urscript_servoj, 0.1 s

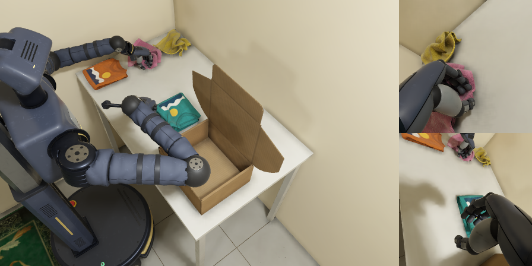R joints 82 39 -84 140 56 -73 55, 359 -22 931, 0 0 -100, 66 75 0, 35, tips 15 22 124, 21 72 126, 4 72 125, -13 73 122, -28 75 109. L joints 24 53 -26 98 40 -60 28, 579 372 796, 6 0 -100, -100 -4 -6, 15, tips 15 -31 124, 21 -61 126, 4 -61 125, -13 -60 122, -27 -63 109. Torso joints 635. Base. Camera 79 -804 1933, 34 48 -81, 81 -58 0
servoj([1.4245, 0.6807, -1.4697, 2.4414, 0.9820, -1.2684, 0.9601]) # right
rq_move(163) # right
set_thumb([0.015, 0.022, 0.124]) # right
set_index([0.021, 0.072, 0.126]) # right
set_middle([0.004, 0.072, 0.125]) # right
set_ring([-0.013, 0.073, 0.122]) # right
set_little([-0.028, 0.075, 0.109]) # right
servoj([0.4207, 0.9292, -0.4523, 1.7113, 0.6999, -1.0531, 0.4839]) # left
rq_move(215) # left
set_thumb([0.015, -0.031, 0.124]) # left
set_index([0.021, -0.061, 0.126]) # left
set_middle([0.004, -0.061, 0.125]) # left
set_ring([-0.013, -0.060, 0.122]) # left
set_little([-0.027, -0.063, 0.109]) # left
set_torso([0.635])
set_base([0.000, 0.000, 0.0000])

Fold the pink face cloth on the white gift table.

servoj([1.4251, 0.6795, -1.4695, 2.4393, 0.9835, -1.2683, 0.9593]) # right
set_index([0.021, 0.071, 0.125]) # right
servoj([0.4265, 0.9225, -0.4581, 1.7009, 0.7007, -1.0561, 0.4784]) # left
rq_move(236) # left
set_thumb([0.015, -0.035, 0.124]) # left
set_index([0.021, -0.054, 0.125]) # left
set_middle([0.004, -0.057, 0.125]) # left
set_ring([-0.013, -0.054, 0.122]) # left
set_little([-0.027, -0.059, 0.109]) # left
set_base([0.000, 0.000, 0.0003])
